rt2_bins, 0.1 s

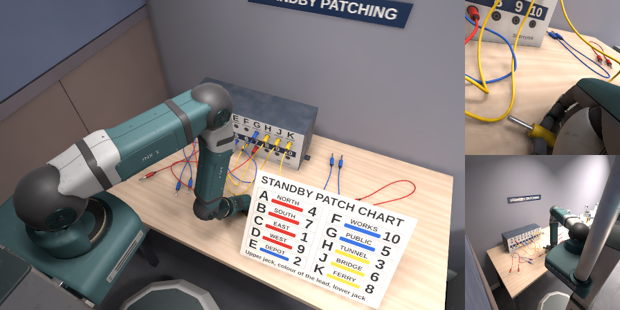R 452 -175 -1, 29 19 -94, 62 -78 4, 3, tips 17 33 106, 18 58 107, 6 45 63. Base. Camera -69 -433 963, 58 30 -76, 42 -91 -5

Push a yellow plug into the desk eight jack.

0 129 128 129 134 119 117 255 128 128 128 128 128 128 128 128 128 128 128 128
